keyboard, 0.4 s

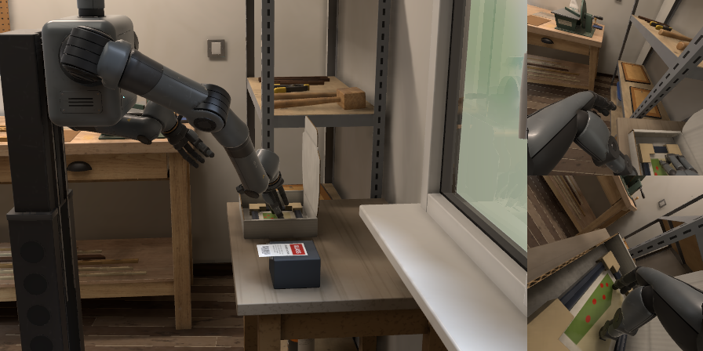R 43 671 1959, 37 93 8, -14 -3 99, 72, tips 15 9 126, 28 96 126, 6 99 125, -18 105 121. L -172 511 2031, 74 68 -1, 27 -30 -92, 96, tips 17 13 122, 29 -106 123, 6 -107 125, -18 -107 121. Base. Camera 699, 0 27 96, 100 0 0

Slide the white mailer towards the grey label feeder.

R> d1 r40 z24 thumb 0 -16 -3 index 1 8 -2 middle 0 5 0
